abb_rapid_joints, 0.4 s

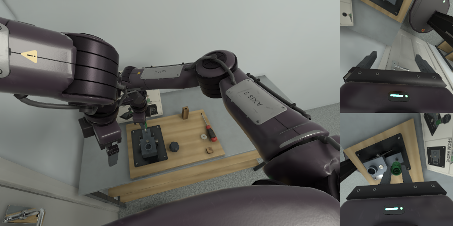R joints 87 2 -113 59 -69 9 -103, 551 -12 140, 0 0 -100, 95 -30 0, 27. L joints 148 10 -125 123 -60 42 117, 354 102 373, -2 28 -96, -95 -30 -6, 110. Torso joints 847. Base. Head -17 52. Camera 129 -21 750, 58 -18 -79, -29 -96 0
T_ROB_R: MoveAbsJ [87.2,1.8,-112.9,59.1,-68.7,8.8,-102.6], vmax, fine, tool0;
T_ROB_R: g_MoveTo 27.5;
T_ROB_L: MoveAbsJ [148.3,9.6,-125.2,123.4,-59.8,42.4,117.4], vmax, fine, tool0;
T_ROB_L: g_MoveTo 110.0;
Set_torso [846.7];
Set_base [0.0,0.0,0.0];
Set_head [-16.6,52.3];

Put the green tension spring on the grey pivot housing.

T_ROB_R: MoveAbsJ [84.8,1.2,-114.1,56.7,-66.3,8.4,-103.8], vmax, fine, tool0;
T_ROB_R: g_MoveTo 0.5;
